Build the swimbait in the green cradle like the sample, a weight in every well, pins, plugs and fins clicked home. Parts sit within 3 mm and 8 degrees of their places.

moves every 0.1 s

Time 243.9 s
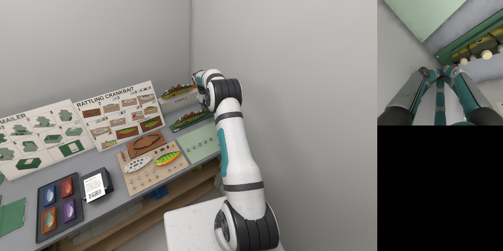C549 R533684450528595515455499589007t500491646i511497647m507511647r493511647l488496646e527580349

hold
hold
R501499499500496500500
R501500498501492500500
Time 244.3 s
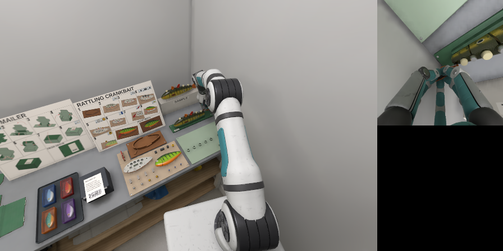C549 R533684450527595516454499589007t500491646i511497647m507511647r493511647l488496646e528580349

R501500498501491500500t500502498
R500500498501493500500l503504498
R500501499
R501502499500499500500i497504497
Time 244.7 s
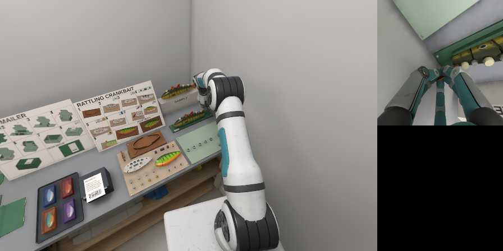C549 R533684450526595520444498583007t500491645i511497647m507511647r493511647l488496646e528578348

R501502499
R501502499
R500503499
R500503499
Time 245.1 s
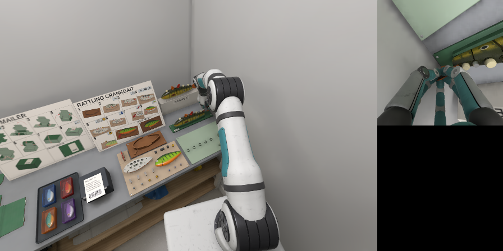C549 R533685450526595520444498583007t500491645i511497647m507511646r493511647l488496646e528578348

hold
hold
hold
hold
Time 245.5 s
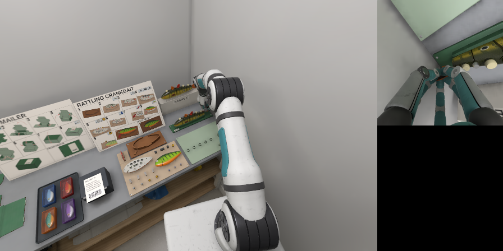C549 R533686450525595520444498583007t500491645i511497647m506511646r493511647l488496647e528579348

hold
hold
Ri498504498
hold
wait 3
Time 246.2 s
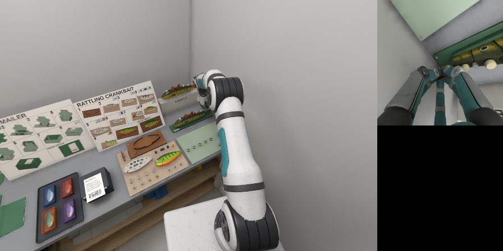C549 R533686450525595520444498583007t500491645i511497646m506511646r493511647l488496647e528579348

hold
hold
hold
hold
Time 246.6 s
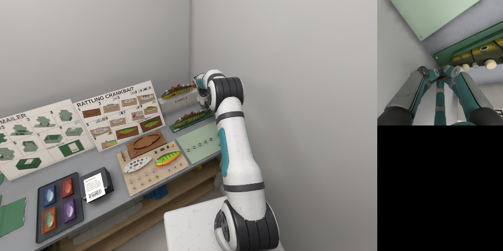C549 R533686450525595520444498583007t500491645i511497646m506511646r493511647l488496647e528579348

hold
hold
hold
hold
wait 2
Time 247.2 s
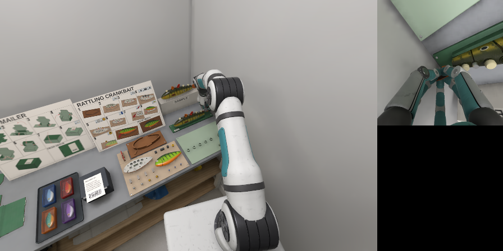C549 R533686450525595520444498583007t500491645i511497646m506511646r493511647l488496647e528579348

R501497499
R501494499
R501492499l503504498
R500492499
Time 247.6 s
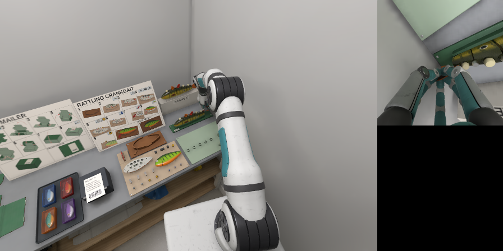C549 R533684450526595520444498583007t500491645i512497647m507511647r493511647l488496646e528578347

hold
R501497500
hold
R501499499
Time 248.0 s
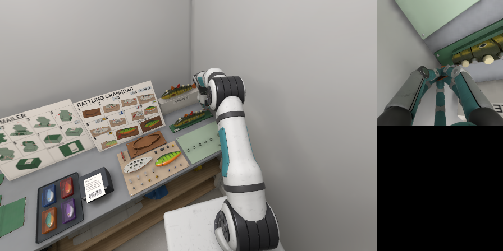C549 R533683450526595520444498583007t500491645i512497647m507511647r493511647l488496646e528577347

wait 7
Rl502504498
hold
hold
hold
hold
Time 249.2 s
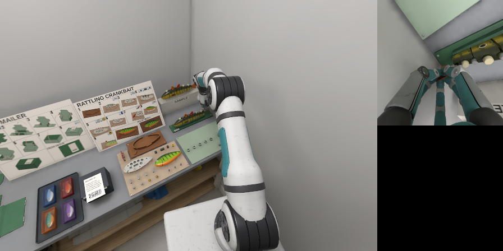C549 R533683450526595520444498583007t500491645i512497647m507511647r493511647l488496646e528577347

hold
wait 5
R500500499503501497500
R499501498505502494500
R499502498505502494500
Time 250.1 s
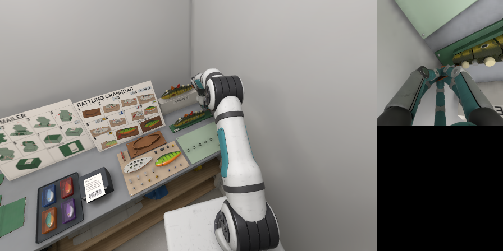C549 R533684450531592523446497584007t500491645i512497647m507511647r493511647l488496646e527577347

R500502498504502495500
hold
R501502499501500499500
R501503499
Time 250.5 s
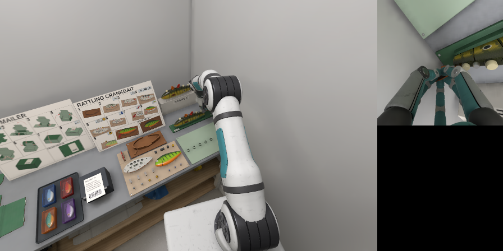C549 R533685450535590526446497584007t500491645i512497647m507511647r493511647l488496646e525576346

R501503498
R501502499
R501502499
hold
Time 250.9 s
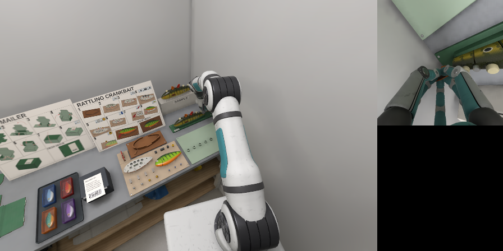C549 R533686450535590526446497584007t500491645i512497647m507511647r493511647l488496646e525577347

hold
hold
hold
hold
hold
hold
hold
hold
hold
hold
hold
hold
hold
hold
hold
hold
hold
hold
hold
hold
hold
hold
hold
hold
hold
hold
hold
hold
Ri497504498
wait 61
Ri496504498
hold
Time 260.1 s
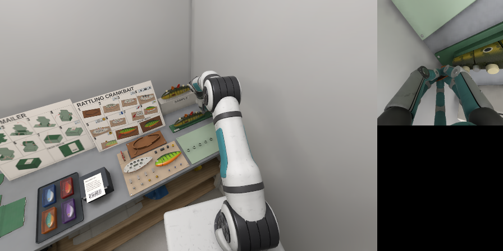C549 R533686450535590526446497584007t500491645i512497647m507511647r493511647l488496646e525577347

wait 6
Rt500501499i497504498
hold
hold
Rt500502499
R501500500500500501500
R502503500499500503500
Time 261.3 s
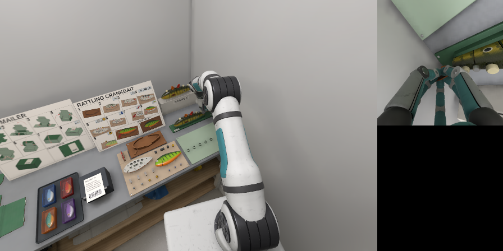C549 R533686450534590526446496584007t500491645i512497647m507511647r493511647l488496646e525577347

R502506500498500504500
R502507500498500503500
R501506500499500502500
R501504499
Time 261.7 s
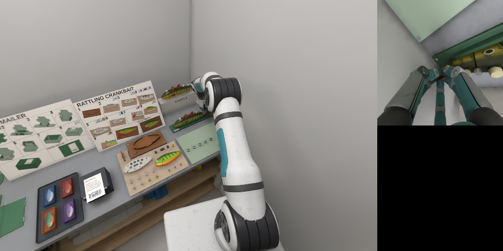C549 R533690450530592523447496584007t500491645i512497647m507511647r493511647l488496646e526580348

R501502499
R501501499
Rt500501499i498504498m498495498r503495497l502503499
Rt500495500i503502499m501499499r500499498l497502500
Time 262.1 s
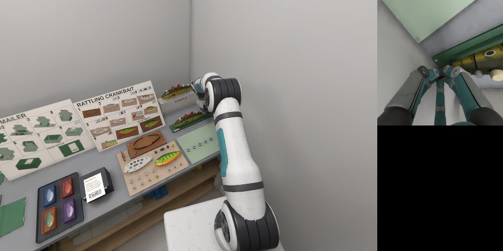C549 R534690450530592523447496584008t500491645i512497647m507511647r493511647l488496646e526580348

Rt500489500i509500500m504503499r497504499l492500500
Rt500487501i511499501m505505500r495505500l490499501
Rt500491501i510498501m505505500r495505500l491499501
Ri507498501l496498501
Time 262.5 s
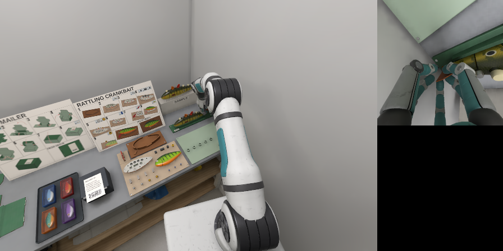C549 R534690450530592523447496584025t500478646i519495646m512516646r488516646l478495647e526580348

R500500499t500500501i505498500m501501500l500499500
Ri503498501
R500500498t500501500
R501499498l501500500
Rt500501500i501500501
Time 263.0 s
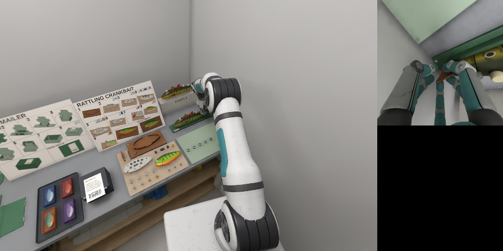C549 R534691450530592523447496584026t500479646i522493647m512517646r487517646l479494647e526580348

R502499498
R501495498500499500500i498501499
R501487499499497499500l501499499
R500484499496491498500
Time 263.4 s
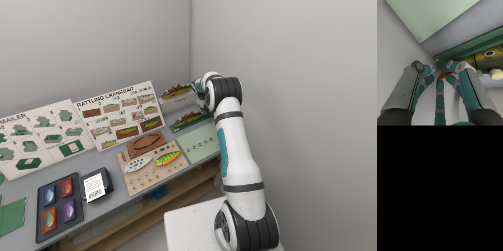C549 R534689449530592523446496584026t500479647i521493647m512517646r487517646l479494647e527578347

R498488498493481496500i499501500r501500500l501500500
R496492498490474494500
R495493498489470493500
R495494498488468492500
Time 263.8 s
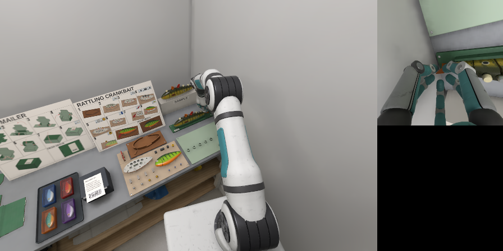C549 R532684449530593521419512558025t500479647i520494646m512517646r488517646l481494647e526577347

R495493497488468492500
R494494497488468493500
R495494497488468494500
R495495497488468494500
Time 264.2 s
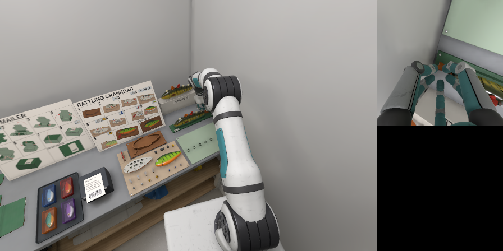C549 R530682448530594519405529510025t500479647i520494646m512517646r488517646l481494647e525577346

R496495498489469494500
R497497498490473495500
R498499498493480496500
R499500499495487498500
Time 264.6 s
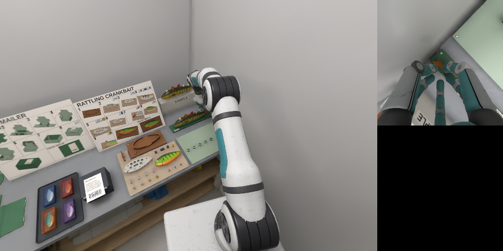C549 R528681447530594517412534468025t500479647i520494646m512517646r488517646l481494647e524577346

R500499499498494499500
hold
hold
hold
Rt500502500i500500501m500500501r500500501
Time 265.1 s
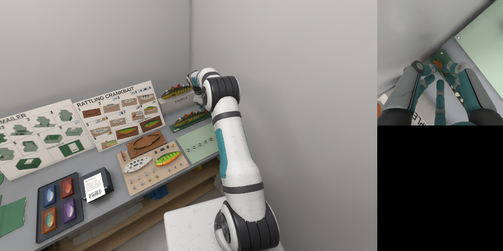C549 R528681447530594517414534462025t500479647i520494647m512517646r488517646l481494647e524577346

Rt500512499i498501501m500501503r500500503l499501503
Rt500529494i502502506m501502505r500502505l498503505
Rt500536488i507501508m505507508r497508508l494504507
Rt500530487i510500507m500501505r501502505
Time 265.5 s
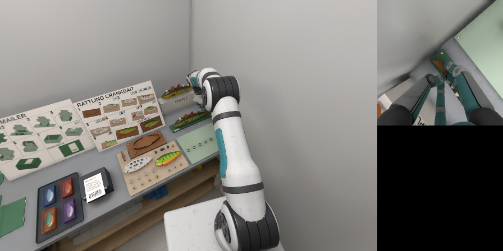C549 R528681447530594517414534462028t500511639i526495654m516522654r486523654l475497654e524577346

Ri502501502m499499502r502500502l499503502
Rt500508495i498502500m497496500r503497500l503502500
Ri496502499m499499500r501499500l501500500
Rt500496503i494501494m498497494r501497494l504499494
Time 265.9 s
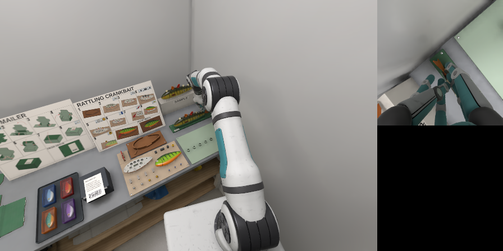C549 R528681447530594517414534462031t500523632i525496655m513519655r488521655l476499654e524577346

Rt500487509i494499478m498497479r500496479l504497479
Rt500483511i499496462m501500462r498499462l501495463
Rt500479512i507495462m505507462r494506462l493493463
Rt500483510
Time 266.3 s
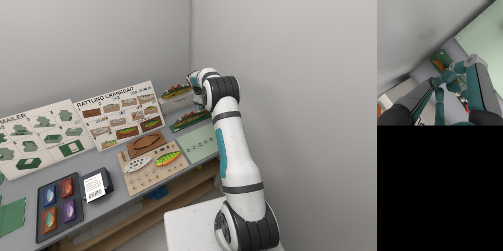C549 R528681447530594517414534462017t500504645i521494614m513518615r486518615l479494614e524577346

Rm502505491l493497490
Ri503498497m502503497r499503497
Rr500501498l498500498
R502502500l499500499
R503507501
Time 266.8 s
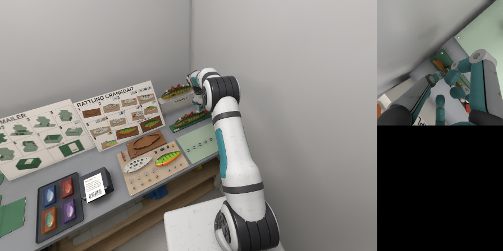C549 R528682448530594517414534462020t500500646i525491609m516522609r485522608l474492608e524577347

R504511501
R505512502
R504510501
R502506500
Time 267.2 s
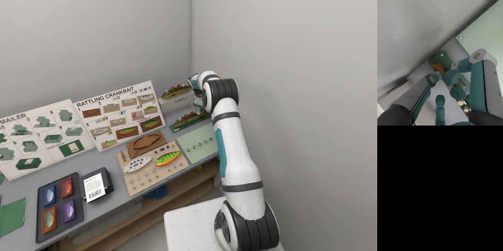C549 R529687448530594517414534462020t500500646i525491609m516522609r485522608l474492608e525580348

R501504499
R501505499
R501507499
R501509499t500499501
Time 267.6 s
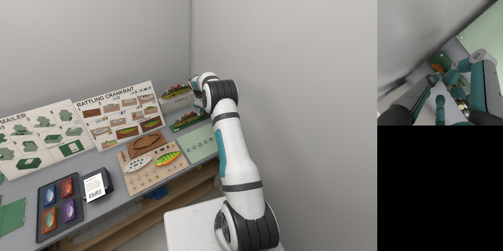C549 R529689449530594517414534463021t500502645i525491609m516522609r485522608l474492608e525582349

R501511498
R502512498t500495503
R502512499
R502512498t500491505
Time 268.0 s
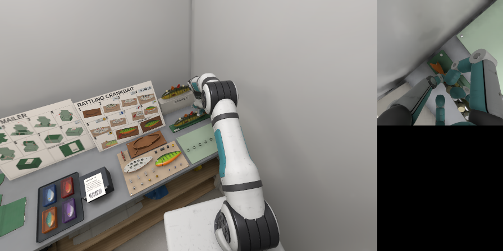C549 R529690450530594518414535463024t500507642i525491609m516522609r485522608l474492608e524583350

R502513498t500490506
Rt500489506
Rt500489507
Rt500488507
Rt500487507
Rt500485508
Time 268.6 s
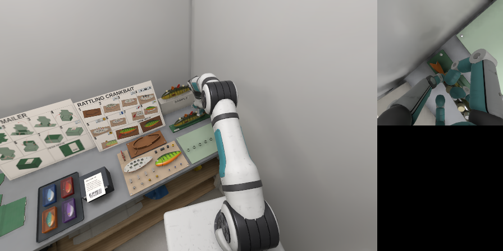C549 R529690450530594518414534463024t500506643i525491609m516522609r485522608l474492608e524583351

R503515498t500485508
R504516498t500485509
Rt500482510
R504517498
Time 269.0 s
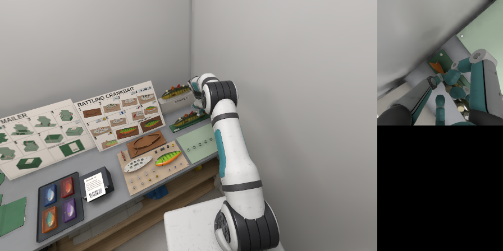C549 R529690450530594518414534463024t500505644i525491609m516522609r485522608l474492608e524583351

Rt500483508
Rt500483508
Rt500482508
Rt500481509
R504516498t500480509
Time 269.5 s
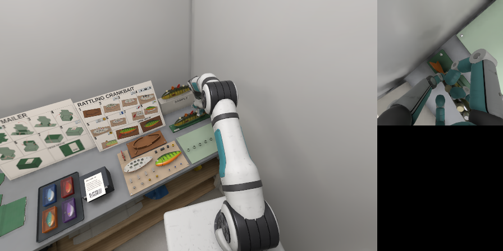C549 R529690450530594518414534463023t500504644i525491609m516522609r485522608l474492608e524583351

R503514498t500479510
R502511498t500479509
R502508498t500479509
R502506498t500479509
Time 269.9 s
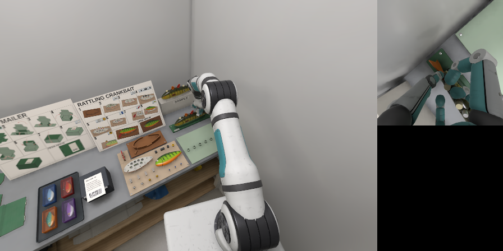C549 R528690449530594517414534463020t500499647i525491609m516522609r485522608l474492608e524582350

R502503498
R501500498
R501499498t500485505
R501497498t500491503
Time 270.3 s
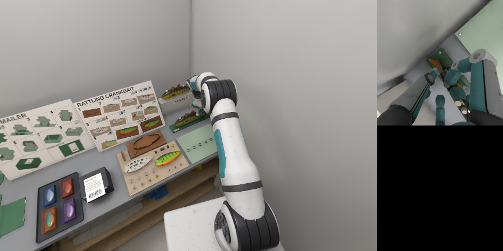C549 R527688448530594517414534463028t500487652i525491609m516522609r485522608l474492608e524581349

R502494498t500492502
R502488498t500495502
R502480498t500506498
R502480499t500514495
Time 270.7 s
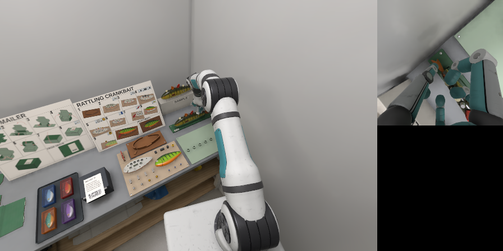C549 R527684447530594517414534462032t500482654i525491609m516522609r485522608l474492608e524578347

R501490499t500517493
Rt500512495
hold
hold
